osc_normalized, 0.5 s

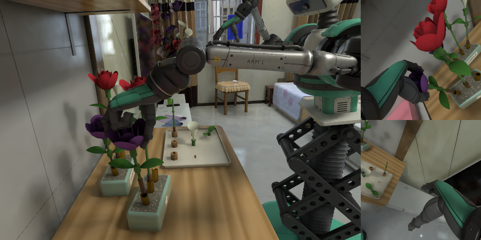R 402 -279 415, 0 0 -100, 100 0 0, 96, tips 15 -12 123, 21 106 124, 4 106 125, -13 107 122, -28 104 102. L 604 561 268, 21 5 -98, -98 9 -20, 54, tips 15 -14 124, 27 -90 128, 6 -76 125, -10 -41 58, -22 -41 53. Base. Camera 403 986 472, 19 -92 -34, -98 -18 -4

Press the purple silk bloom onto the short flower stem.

[0.000, 0.000, 0.000, 0.000, 0.000, 0.000, -1.00, 0.000, 0.000, 0.000, 0.000, 0.000, 0.000, 0.000, 0.000, 0.000, 0.000, 0.000, 0.000, 0.000, 0.000, 0.000, 0.005, -0.012, -0.067, 0.000, 0.000, 0.000, 0.18, 0.000, 0.000, 0.000, 0.000, 0.000, 0.000, 0.000, 0.000, 0.000, 0.000, 0.000, 0.000, 0.000, 0.000, 0.000, 0.000, 0.000, 0.000]
